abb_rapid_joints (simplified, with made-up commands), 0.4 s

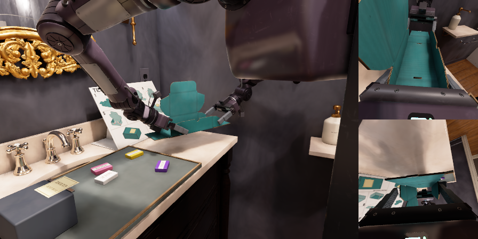R joints 57 41 -71 55 -63 42 11, 558 -162 106, 1 87 -50, -100 1 0, 110. L joints 77 38 -121 79 1 34 -117, 537 31 95, 7 -86 -50, -100 -8 0, 105. Torso joints 912. Base. Camera -221 409 344, 86 -44 -24, -46 -89 -3
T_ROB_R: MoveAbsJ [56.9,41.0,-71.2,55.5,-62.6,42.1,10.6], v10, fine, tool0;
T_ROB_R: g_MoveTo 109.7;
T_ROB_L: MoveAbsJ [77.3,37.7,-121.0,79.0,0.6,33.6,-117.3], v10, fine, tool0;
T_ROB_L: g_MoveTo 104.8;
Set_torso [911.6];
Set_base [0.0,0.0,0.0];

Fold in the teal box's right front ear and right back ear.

T_ROB_R: MoveAbsJ [61.4,36.8,-78.3,49.2,-65.7,47.1,4.7], v80, fine, tool0;
T_ROB_L: MoveAbsJ [77.3,37.7,-121.1,79.0,0.7,33.7,-117.4], v10, fine, tool0;
T_ROB_L: g_MoveTo 99.9;
